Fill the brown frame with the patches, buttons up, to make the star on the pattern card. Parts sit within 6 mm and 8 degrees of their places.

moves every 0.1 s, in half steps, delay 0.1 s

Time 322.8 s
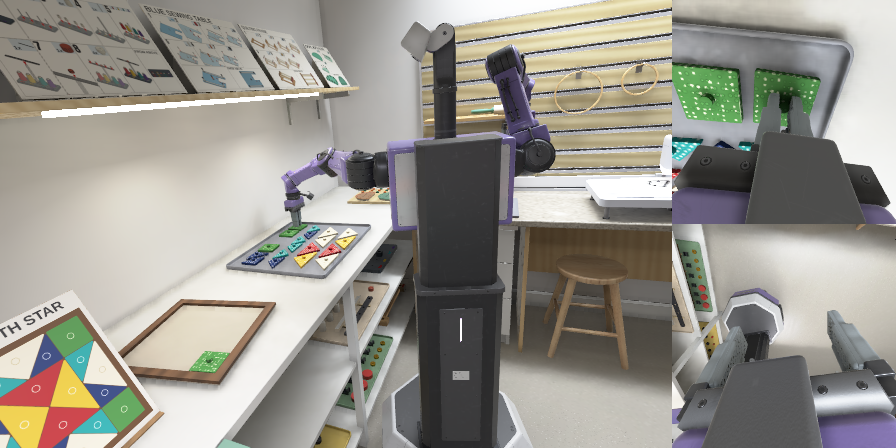C519 R673568617500600500599500489094e627494548 L439641663500600500548500588012e490561600

L499440480
L497436451500498500500
L492446414
L491462379498496500500
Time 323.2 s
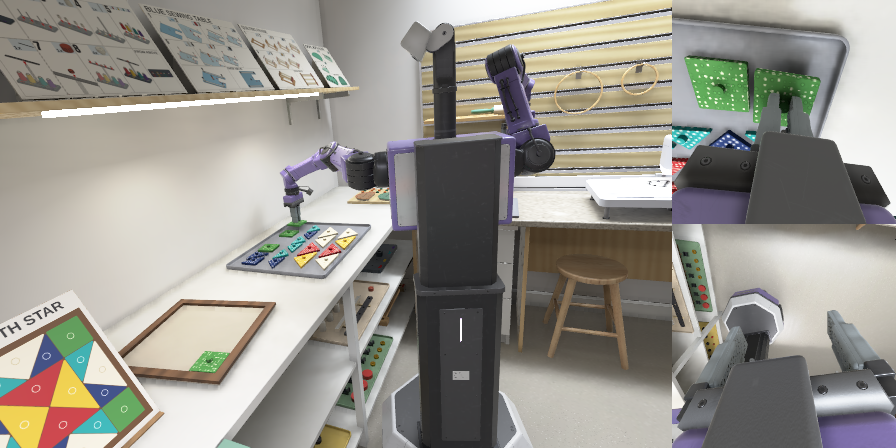C519 R673568617500600500599500489094e627493549 L439634661500600501548500588012e494554601

L488480357498494500500e561420496
L487490347e550432493
L488496343498494500500e541444491
L488498343498494500500e524446486
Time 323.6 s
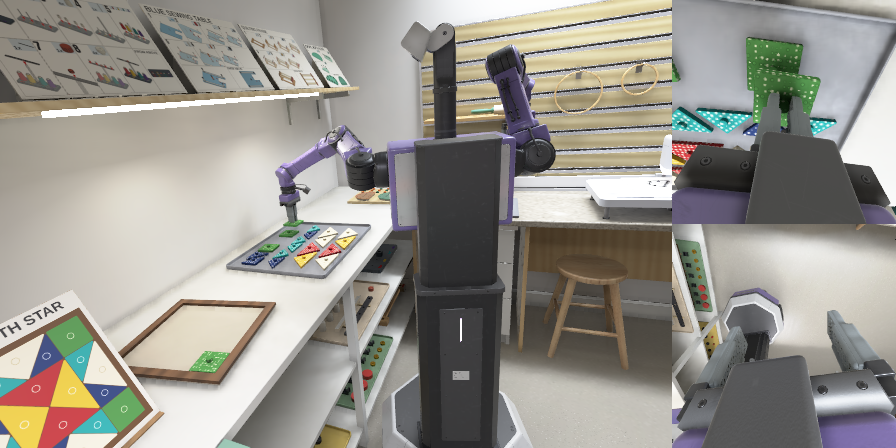C519 R673568616500600500599500489094e627494549 L438629642500600501546499589012e503541601

L488500343498494499500e513456487
L488500343498494499500
L487500345498494499500
L487500345498494500500e486468485
